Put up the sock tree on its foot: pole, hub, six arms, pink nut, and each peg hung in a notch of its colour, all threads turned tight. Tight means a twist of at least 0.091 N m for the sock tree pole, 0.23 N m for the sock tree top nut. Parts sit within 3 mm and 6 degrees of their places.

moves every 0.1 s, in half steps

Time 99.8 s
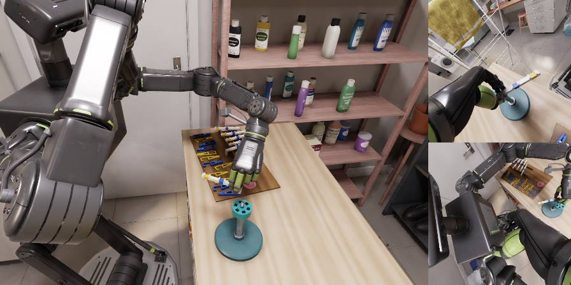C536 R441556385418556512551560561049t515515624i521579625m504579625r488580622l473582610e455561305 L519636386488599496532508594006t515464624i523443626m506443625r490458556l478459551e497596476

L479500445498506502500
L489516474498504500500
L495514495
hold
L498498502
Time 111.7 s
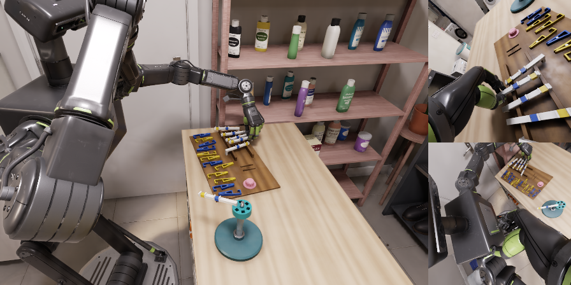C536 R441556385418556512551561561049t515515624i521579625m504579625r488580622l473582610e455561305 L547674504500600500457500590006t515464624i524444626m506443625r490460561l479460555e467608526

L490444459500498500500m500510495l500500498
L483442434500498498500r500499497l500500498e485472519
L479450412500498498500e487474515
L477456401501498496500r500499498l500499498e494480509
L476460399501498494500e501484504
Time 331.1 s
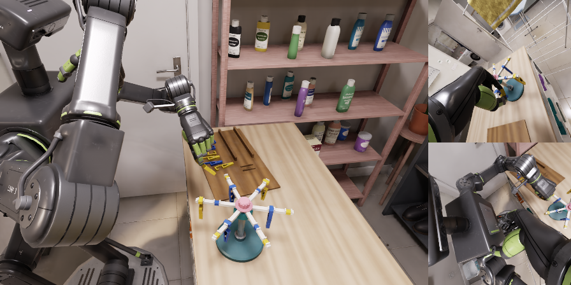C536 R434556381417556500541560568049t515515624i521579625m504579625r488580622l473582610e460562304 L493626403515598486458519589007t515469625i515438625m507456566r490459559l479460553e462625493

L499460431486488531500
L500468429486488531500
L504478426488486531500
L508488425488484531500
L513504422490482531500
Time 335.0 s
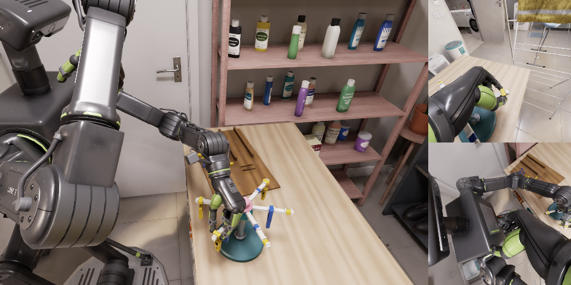C536 R434556380417556500541560568049t515515624i521579625m504579625r488580622l473582610e460562304 L507644354471587459423504563007t515469625i515437626m507456566r490458559l479459553e469629454

Lt500502500i500498500
Lt500504500i499496500
Lt501505500i500495500m500500502r500500502l500500502
Lm500502504r500500503l500500503
Lt500501500i500499500m500501505r500500504
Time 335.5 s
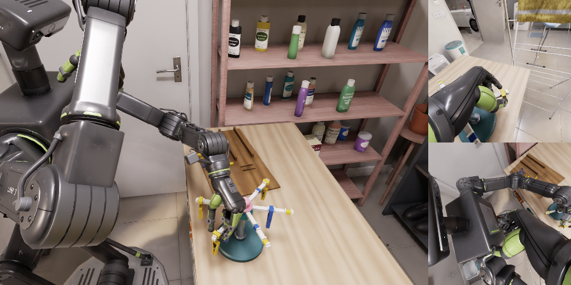C536 R434556380417556500541560568049t515515624i521579625m504579625r488580622l473582610e460562304 L507644354471587459423504563015t515474625i515432626m507456568r490458560l478460555e469630454

Lm499500505
Li500501499m499500502r500500502l500500502
Lm500500502r500500502
L498488502m500500502
L499474504l500500501
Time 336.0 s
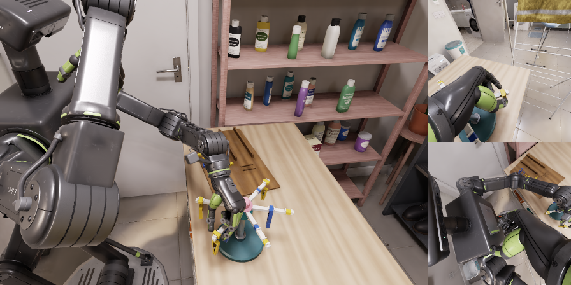C536 R434556380417556500541560568049t515515624i521579625m504579625r488580622l473582610e460562304 L507644354471587459423504563014t515474625i515433625m506457573r490458564l478460558e469629454

L498458521r500501501l500501501
L497448549502502498500
L499454578502504498500r500501501
L496472596500506498500r500501501l501500501
L496490605498506498500l501500501
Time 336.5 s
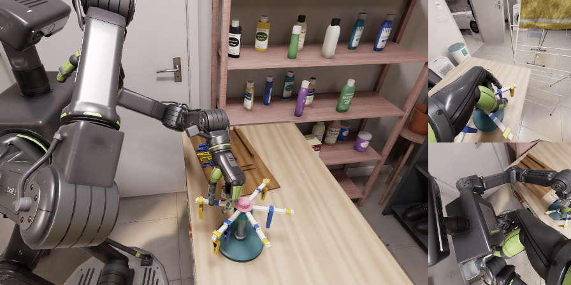C536 R434556380417556500541560568049t515515624i521579625m504579625r488580622l473582610e460562305 L507634367472587460424504564014t515474625i515432625m506457574r490459565l478461559e470627466

L498502606495506497500
L498508604493508497500
L496514603496508499500
L498518604495508497500
L498520604495510497500
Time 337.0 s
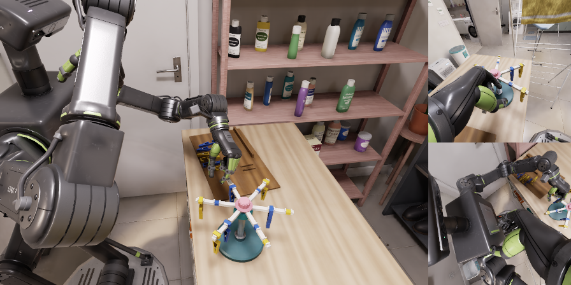C536 R434556381417556500541560568049t515515624i521579625m504579625r488580622l473582610e460562304 L507637398472586458428510569014t515474625i515432625m506457574r490460566l479461560e460632489

L498522602497512496500
L498524602499512496500
L498524602501512494500
L497526600503512493500
L497528598505514493500
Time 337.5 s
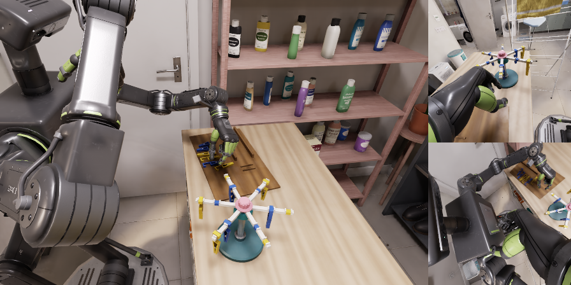C536 R434556381417556500541560568049t515515624i521579625m504579625r488580622l473582610e460562304 L507644427472587460437514576014t515474625i515432625m506457574r490460566l479461560e448633505

L496528596507516493500
L496530596511516492500
L496532596513516493500
L496532596513516493500e483480528
L496534595515516493500
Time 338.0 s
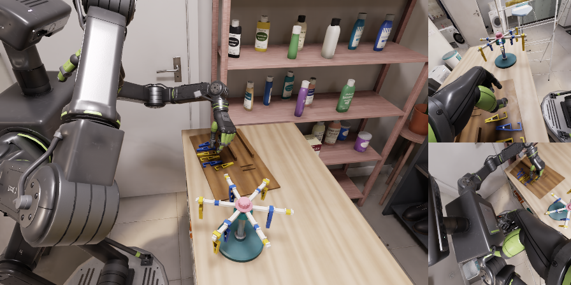C536 R434556381417556500541560568049t515515624i521579625m504579625r488580622l473582610e460562304 L507653455473592473450511586014t515474625i515432625m506457574r490460566l479461560e441630514

L496536595515516493500
L496538593515516493500
L496540593513516493500
L495542591511516496500
L494546587509514496500
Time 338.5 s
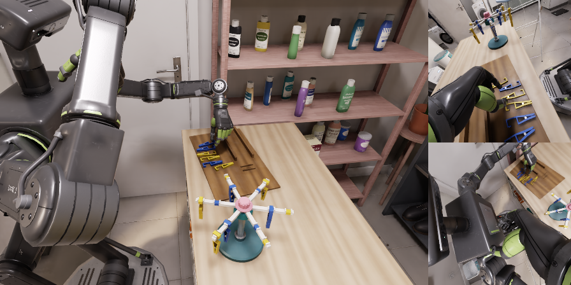C536 R434556381417556500541561568049t515515624i521579625m504579625r488580622l473582610e460562304 L506665482475596488464502593014t515474625i515432625m506457574r490460566l479461560e438627518

L495548578507514497500
L497546558506510497500
L498538529502506500500
L498526511502502500500
hold
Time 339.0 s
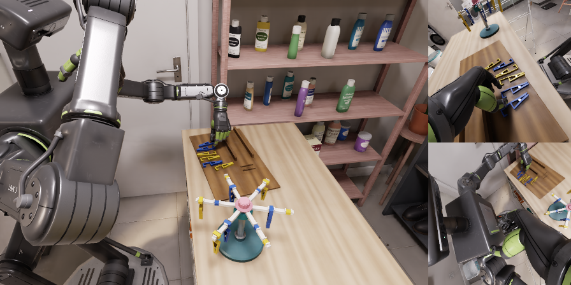C536 R434556381417556500541561568049t515515624i521579625m504579625r488580622l473582610e460562304 L506677496476597493471500596014t515474625i515432625m506457574r490460566l479461560e440627516

L498498498
hold
hold
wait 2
L499498494
hold
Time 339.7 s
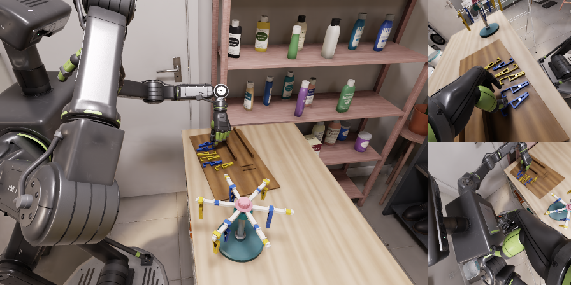C536 R434556381417556500541561568049t515515624i521579625m504579625r488580622l473582610e460562304 L506677496477597493471499596014t515474625i515432625m506457574r490460566l479461560e440627516

hold
L497496496
hold
Lt500499500i500502500
L501504496t500495499i500503499
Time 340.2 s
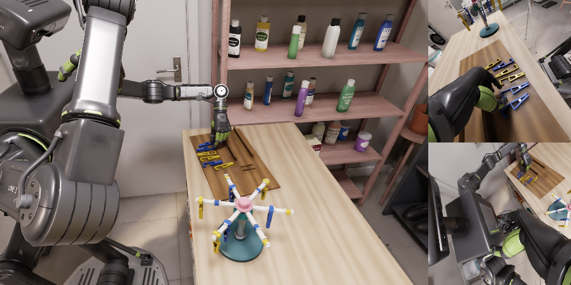C536 R434556381417556500541561568049t515515624i521579625m504579625r488580622l473582610e460562304 L506677495477597493471499596014t515473625i515433625m506457574r490460566l479461560e439627516

L505512493t500499500i500501500
L502514491t500497499i500502499
L501514494t501494498i501505499m500500498r500499498l500500498
L499512494t501489497i501510498m500500497r500500497
L499506496m500500497r500500497l501500497
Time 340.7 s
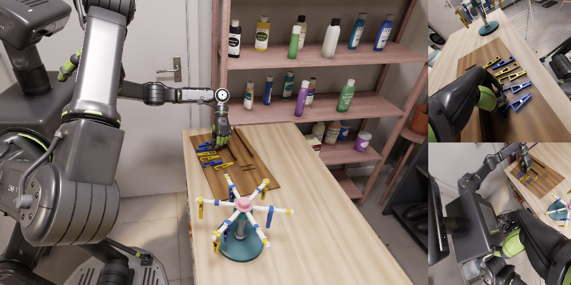C536 R434556381417556500541561568049t515515624i521579625m504579625r488580622l473582610e460562304 L507681494477597493471500596002t516465622i516440624m506457572r490460564l479460558e441629514

L498504498t499506502i499496502m500500502r500500502l500500501
L498508498t499509503i499493502m500500502r500500502
Lt498512503i499492502m500500502
Lt497513502i499497500m500500501r500500501
Lt497512502i500500499
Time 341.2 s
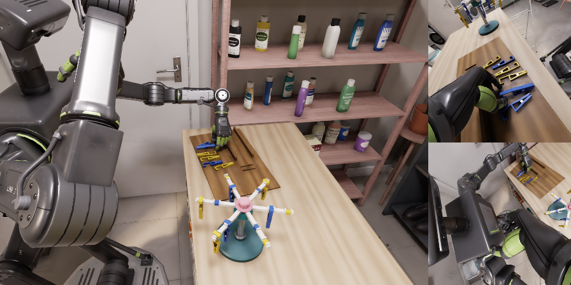C536 R434556381417556500541560568049t515515624i521579625m504579625r488580622l473582610e460562304 L507682493476597494471499596015t515475625i515433626m506457574r490460566l478460559e441629514

L496506501t498504501
Lt499499500i500501500
Lt499499500
Lt499498499
hold
Lt499498500
L498496498t499498500
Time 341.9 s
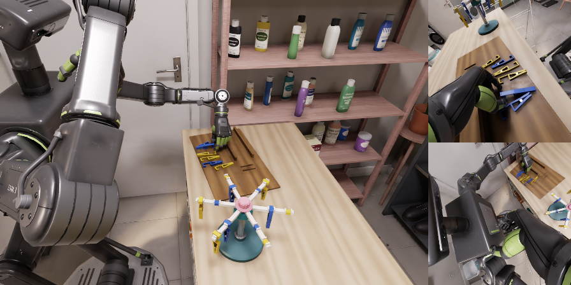C536 R434556381417556500541561568049t515515624i521579625m504579625r488580622l473582610e460562304 L507682494477597494471499596013t515474624i515434625m506457574r490460566l478460559e441629514

L498486498t500498500
L498474498t500498500
L498462498
L498458498
L498464498
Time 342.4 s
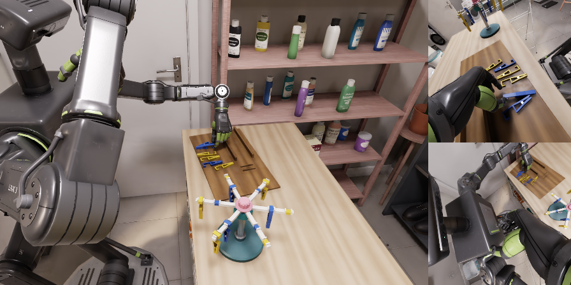C536 R434556381417556499541561568049t515515624i521579625m504579625r488580622l473582610e460562304 L507676494477597493471499596011t515472625i515434625m506457574r490460566l478460559e440627516

L498474498
hold
hold
hold
L497480496
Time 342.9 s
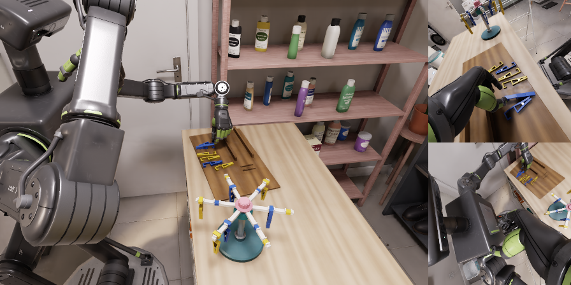C536 R434556381417556500541561568049t515515624i521579625m504579625r488580622l473582610e460562304 L507673494477597493471499596011t515471625i515434625m506457574r490460566l478460559e440626516

L497460496
L498440498500502500500e506474511
L498428498
L498436498
L498454498
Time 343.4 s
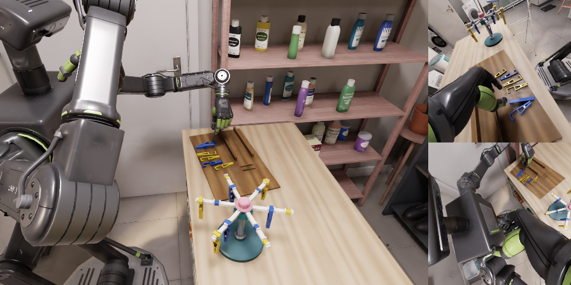C536 R434556381417556500541561568049t515515624i521579625m504579625r488580622l473582610e460562304 L507658494477597494472499596011t515471625i515434625m506457574r490460566l478460559e441621519

L498476498
L498490498
hold
hold
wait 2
L490510500503504493500t501501500i500499500
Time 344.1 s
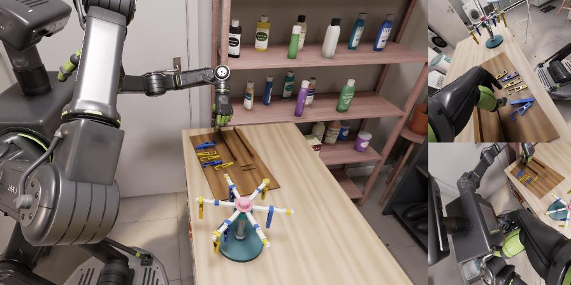C536 R434556381417556500541561568049t515515624i521579625m504579625r488580622l473582610e460562304 L507655494476597494472499596011t515471625i515434625m506457574r490460566l478460559e441620519

L480522502505510485500
L472532503505516475500t500501500
L470540502504518471500
L467544498504520469500
L467544496504518471500
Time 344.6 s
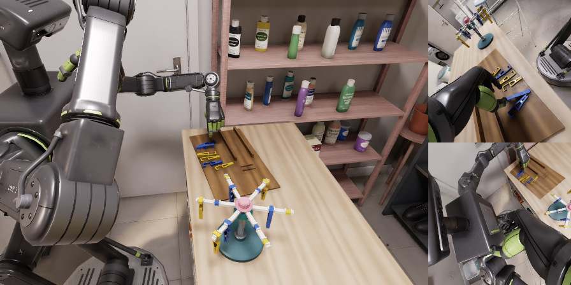C536 R434556381417556500541561568049t515515624i521579625m504579625r488580622l473582610e460562304 L501665495499600500486500599012t515472625i515433625m506457574r490460566l478460559e428623525

L477542496504512479500
L489536496502506489500
L497520496
L500504498
L498498498
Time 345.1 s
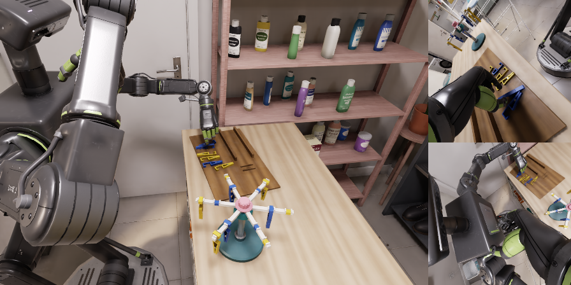C536 R434556381417556500541561568049t515515624i521579625m504579625r488580622l473582610e460562304 L498673495509600501491499600012t515472625i515433625m506457574r490460566l478460559e422625527

hold
hold
hold
L500508498500502498500
L500518498499504496500
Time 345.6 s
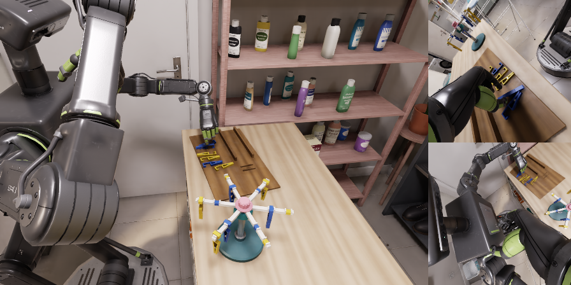C536 R434556381417556500541561568049t515515624i521579625m504579625r488580622l473582610e460562304 L498674495509600501492500600012t515472625i515433625m506457574r490460566l478460559e422625527

L498522498
L498520500
L498518498
L498516498
L498508498
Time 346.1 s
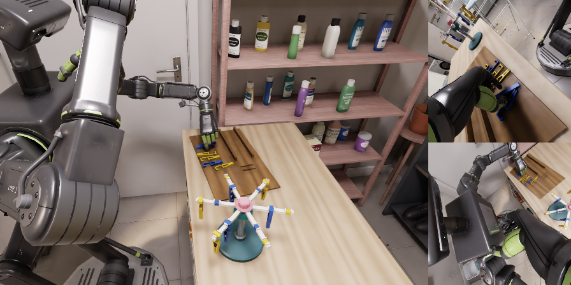C536 R434556381417556500541561568049t515515624i521579625m504579625r488580622l473582610e460562304 L498680495510599501493500600012t515472625i515433625m506457574r490460566l478460559e421627526

hold
hold
Lt501499500i500505500
hold
Li500505500
Li501506500
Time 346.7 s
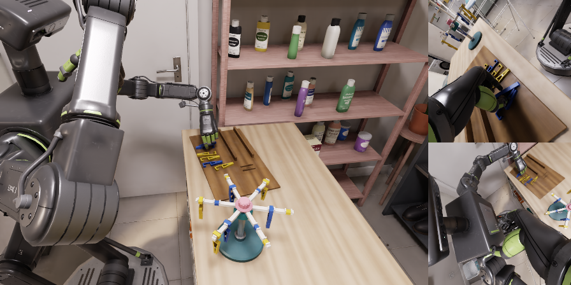C536 R434556381417556500541561568049t515515624i521579625m504579625r488580622l473582610e460562304 L498681495510599501493500600010t515472625i515438626m506457574r490460566l478460559e421627526

Li501505500
Li501506500
Li500506500
Li500506500
Lt500497499i500504499
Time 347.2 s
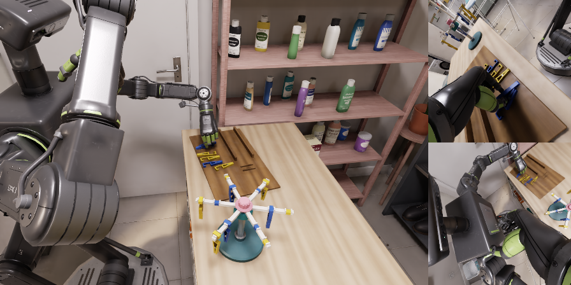C536 R434556381417556500541561568049t515515624i521579625m504579625r488580622l473582610e460562304 L498681495510599501493500600006t515472625i516446626m506457574r490460566l478460559e421627526

Lt501493499i501505498m500500499r500500499
Lt501488497i502509495m500500497r500500497l501500498
Lt502484496i502510495
L498498498m500500497r500500497l501500497
L500486498t502484496i502513495m500500497r500500497
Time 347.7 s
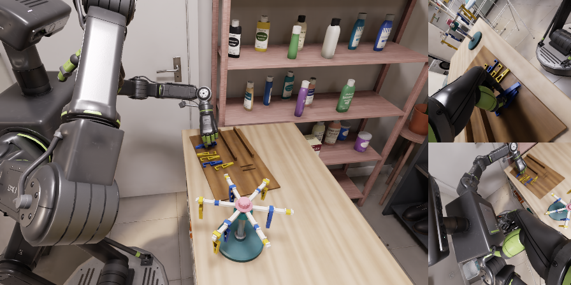C536 R434556381417556500541561568049t515515624i521579625m504579625r488580622l473582610e460562304 L498681495510599501493500600001t515469624i517448625m506457571r490460564l479460557e421627526

L498470498t502486496m500500497r500500497l500500498
L497458505504498501500i503515494m500500497r500500497l500500498
L496456513511496502500m500500497r500500497l500500498
L496470523519490504500
L494488532526486507500m500500497r500499497l500499498
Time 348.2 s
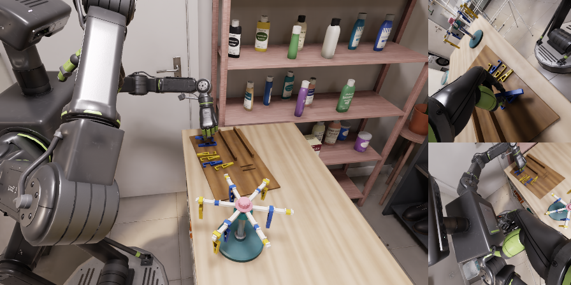C536 R434556381417556499541561568049t515515624i521579625m504579625r488580622l473582610e460562304 L498672498508599509489492599000t513467624i521449625m506457566r490460559l479460554e421623528

L494496534528486509500
L494500530530486508500t506487497m500499498l500499498
L495500527531486510500
L496500529529486511500t507487496m500499499r499499499l500499499
L494500530527486511500
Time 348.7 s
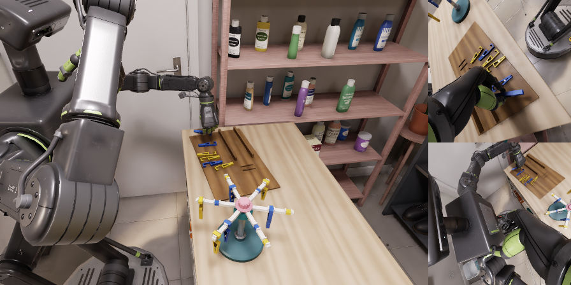C536 R434556381417556499541561568049t515515624i521579625m504579625r488580622l473582610e460562304 L497672507497594534479466592000t513467624i521449625m506456564r490459557l478459552e423620528

L494502530527486513500
L494508534529486513500t506487496m500499499r500498499
L494514534527488511500
L496520521516492507500
L497524507t507486496
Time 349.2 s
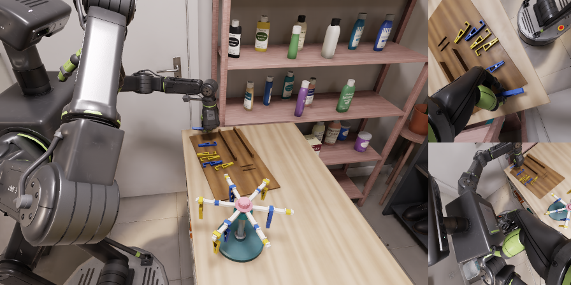C536 R434556381417556500541561568049t515515624i521579625m504579625r488580622l473582610e460562304 L495676518481582555474442577001t515467624i521449625m506455563r490457556l478458551e428621526

L496516501502500502500
hold
hold
hold
L500500498499498494500
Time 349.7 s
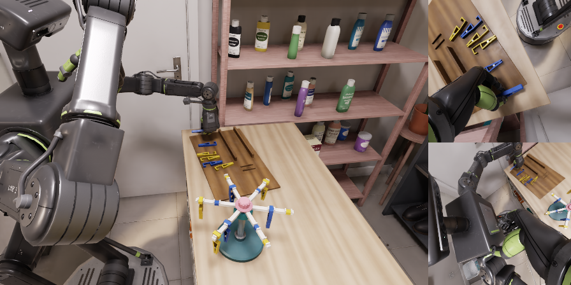C536 R434556381417556499541561568049t515515624i521579625m504579625r488580622l473582610e460562304 L495678518481581556474441577001t517468624i521448625m506455563r490457556l478458551e428622526

L501502496500496488500
L501504496501494485500
L501506496501492484500
L501508496501492484500
L499506496500494488500
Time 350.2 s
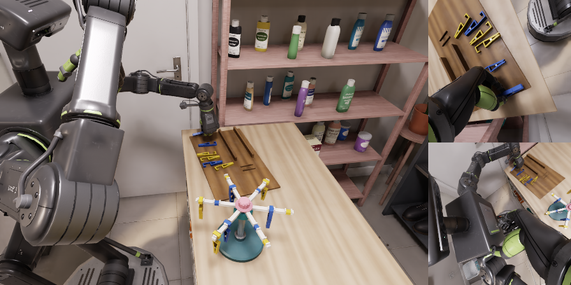C536 R434556381417556500541561568049t515515624i521579625m504579625r488580622l473582610e460562304 L496681517488583555462445574002t517468624i521448625m506455563r490457556l478458551e423621528

L500500498
L500498498500500498500
hold
hold
Lt503489497i498511496
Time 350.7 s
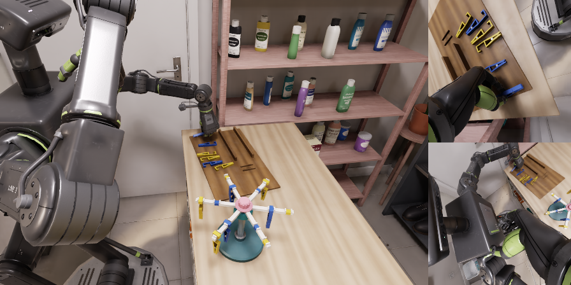C536 R434556381417556500541561568049t515515624i521579625m504579625r488580622l473582610e460562304 L496681517490583554460447574002t517468624i521448625m506455563r490457556l478458551e422621528

Lt501496499i499504499
Lt500501500i501499500
Lt500503500i502498500
Lt500505500i501496500
Lt499507500i500487499m500501505r500502504l501502502
